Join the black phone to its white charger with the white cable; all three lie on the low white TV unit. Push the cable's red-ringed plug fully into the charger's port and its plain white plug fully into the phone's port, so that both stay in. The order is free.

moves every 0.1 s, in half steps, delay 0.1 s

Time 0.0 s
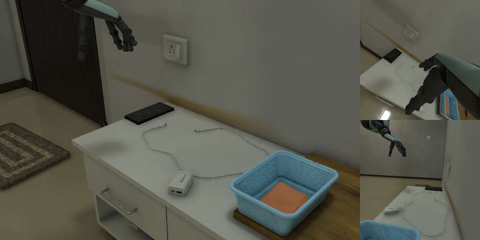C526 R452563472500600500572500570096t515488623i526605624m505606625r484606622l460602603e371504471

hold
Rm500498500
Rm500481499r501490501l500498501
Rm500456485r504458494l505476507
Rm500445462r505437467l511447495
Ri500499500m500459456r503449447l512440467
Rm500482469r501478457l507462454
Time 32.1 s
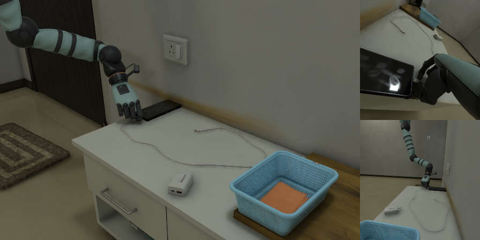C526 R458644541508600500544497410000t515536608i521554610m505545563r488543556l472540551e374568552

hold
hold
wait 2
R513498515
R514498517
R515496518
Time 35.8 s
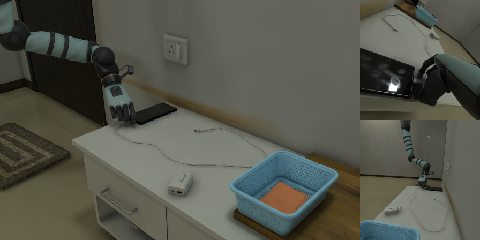C526 R454643535509600500543496410006t516530609i522559610m505544563r488543557l472540551e367570548

Rt500501499i500502500m500500506r500499505l500499505
Rm500500505r500499504l500500504
Rr500499504
hold
hold
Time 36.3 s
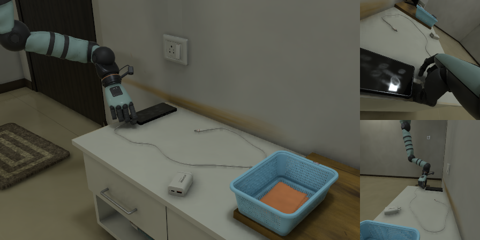C526 R454643535509600500543496410011t516528608i523565609m505543573r489541564l473538559e367570548

R500492500
R500482500
R500478500
R500478500
R500478500
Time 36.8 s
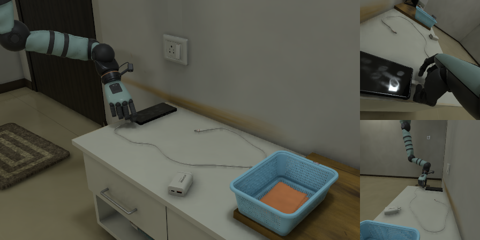C526 R454640535509600500543496410011t516528608i522565609m505543574r489541566l473538559e367570548

R500480500
R500488500
hold
hold
hold
R507486505500486500500
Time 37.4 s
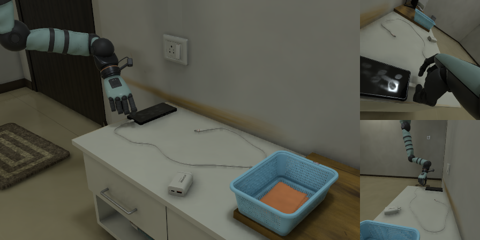C526 R454636535509600500543496410011t516528608i522565609m505543574r489541566l473538559e367570549

R513470510498470501500
R513466510500464503500
R512470508501466502500
R508482504500478500500
R501494502
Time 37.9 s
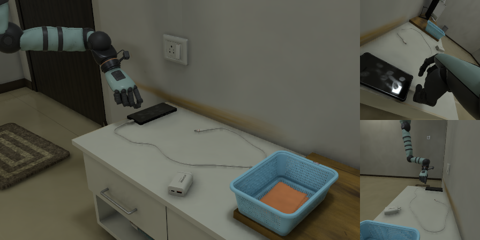C526 R457629537507600502565497424011t516528608i522565609m505543574r489541566l473538559e362571545

hold
hold
B500499500
B500492500
B500480500
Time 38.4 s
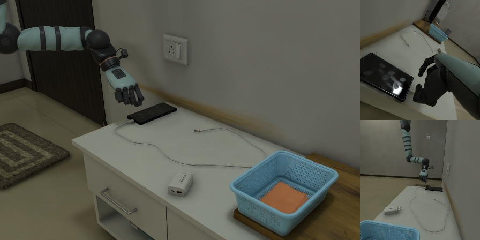C526 R457628537507600502566497425011t516528608i522565609m505543574r489541566l473538559e361571545

B500466500
B500453499
B500445499
B500442500
B500442500
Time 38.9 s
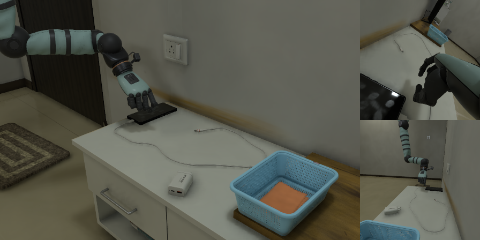C526 R473628520507600502566496425011t516528608i522565609m505543574r489541566l473538559e380571526

B499446500
B499454500
B500465500
B500479499
hold
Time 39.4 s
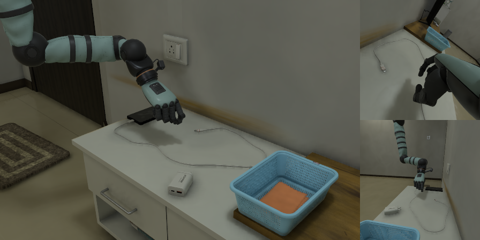C526 R490628501507600502566496425011t516528608i522565609m505543574r489541566l473538559e394571511

hold
hold
hold
hold
hold
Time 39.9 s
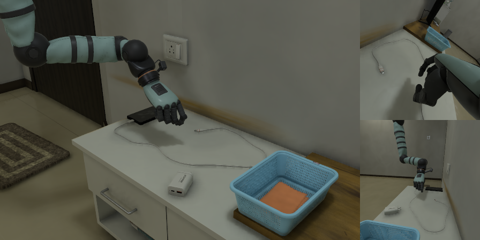C526 R491628501507600502566497425011t516528608i522565609m505543574r489541566l473538559e395571509

hold
hold
hold
hold
R504500505500486500500t500498500i500502500
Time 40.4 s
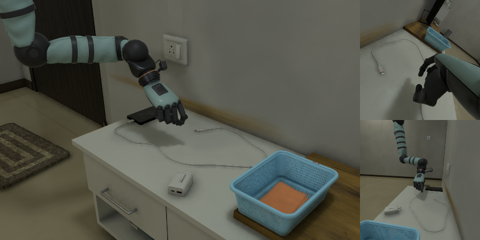C526 R491628501507600502566497425011t516528608i522565609m505543574r489541566l473538559e395571509

R512500508500472500500
R516502510498460501500i500502500
R523500515498450501500
R524498516500446503500
R523498518501444502500
